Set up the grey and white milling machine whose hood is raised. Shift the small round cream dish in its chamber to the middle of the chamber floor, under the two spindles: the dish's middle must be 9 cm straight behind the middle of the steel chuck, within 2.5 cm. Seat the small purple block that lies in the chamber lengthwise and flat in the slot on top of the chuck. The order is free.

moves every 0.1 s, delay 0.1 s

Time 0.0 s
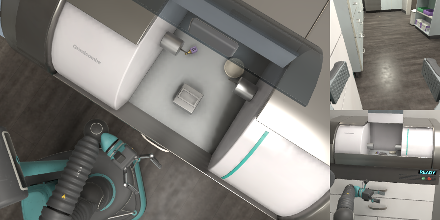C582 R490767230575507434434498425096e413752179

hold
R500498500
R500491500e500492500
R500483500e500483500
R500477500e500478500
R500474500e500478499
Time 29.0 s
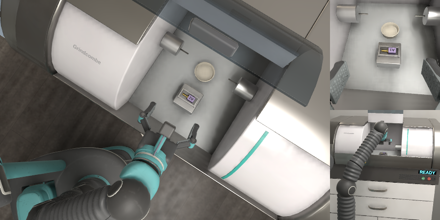C582 R507686272537557573590500455096e425724206

done
